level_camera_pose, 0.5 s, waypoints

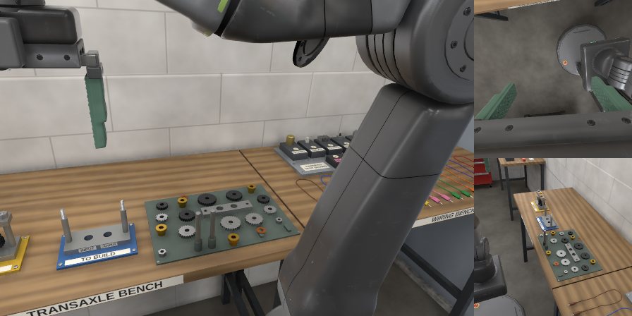R -195 136 291, 0 100 0, 95 0 30, 110. Base. Camera 564, 3 45 89, 100 -6 0
R451534323500600500595500530110 B500500500

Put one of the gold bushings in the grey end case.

R454565358500600500599500512070
